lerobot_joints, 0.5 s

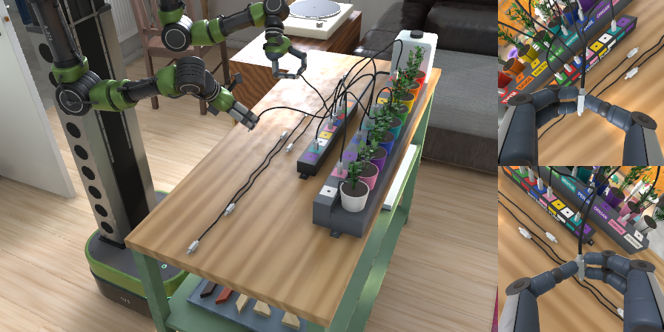R joints -13 -3 113 36 -89 42, 539 -38 943, 70 26 -66, 62 -69 39, 7, tips 0 -12 130, 12 12 131, -12 12 131. L joints 24 -1 110 43 -110 14, 537 264 944, 73 -24 -64, -60 -68 -42, 7, tips 0 12 130, 12 -12 131, -12 -12 130. Torso joints 677. Base. Camera 1075 -986 1627, -41 68 -61, 88 47 -6
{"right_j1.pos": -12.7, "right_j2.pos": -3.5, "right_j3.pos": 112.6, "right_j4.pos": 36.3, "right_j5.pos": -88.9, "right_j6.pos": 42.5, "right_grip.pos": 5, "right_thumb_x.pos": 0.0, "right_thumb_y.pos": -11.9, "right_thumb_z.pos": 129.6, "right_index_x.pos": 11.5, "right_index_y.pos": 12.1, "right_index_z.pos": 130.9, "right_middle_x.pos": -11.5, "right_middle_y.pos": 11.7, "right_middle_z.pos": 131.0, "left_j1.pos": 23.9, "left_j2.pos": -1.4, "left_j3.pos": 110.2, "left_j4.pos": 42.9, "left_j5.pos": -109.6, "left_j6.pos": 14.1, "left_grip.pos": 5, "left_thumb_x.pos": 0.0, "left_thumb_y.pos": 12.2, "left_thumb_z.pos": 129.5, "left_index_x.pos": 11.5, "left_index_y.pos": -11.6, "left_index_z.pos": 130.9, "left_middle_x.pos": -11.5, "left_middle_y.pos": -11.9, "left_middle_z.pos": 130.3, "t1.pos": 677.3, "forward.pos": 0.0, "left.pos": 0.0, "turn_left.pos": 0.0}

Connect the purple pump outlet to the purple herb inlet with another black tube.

{"right_j1.pos": -13.4, "right_j2.pos": -3.9, "right_j3.pos": 113.4, "right_j4.pos": 35.9, "right_j5.pos": -88.7, "right_j6.pos": 43.0, "right_grip.pos": 0, "right_thumb_x.pos": 0.0, "right_thumb_y.pos": -7.9, "right_thumb_z.pos": 127.6, "right_index_x.pos": 11.5, "right_index_y.pos": 5.1, "right_index_z.pos": 125.9, "right_middle_x.pos": -11.5, "right_middle_y.pos": 6.7, "right_middle_z.pos": 127.9, "left_j1.pos": 24.5, "left_j2.pos": -1.7, "left_j3.pos": 110.6, "left_j4.pos": 43.2, "left_j5.pos": -110.1, "left_j6.pos": 13.7, "left_grip.pos": 0, "left_thumb_x.pos": 0.0, "left_thumb_y.pos": 5.4, "left_thumb_z.pos": 126.4, "left_index_x.pos": 11.5, "left_index_y.pos": -3.0, "left_index_z.pos": 126.0, "left_middle_x.pos": -11.5, "left_middle_y.pos": -4.3, "left_middle_z.pos": 125.6, "t1.pos": 677.4, "forward.pos": 39.3, "left.pos": -51.6, "turn_left.pos": -0.2}
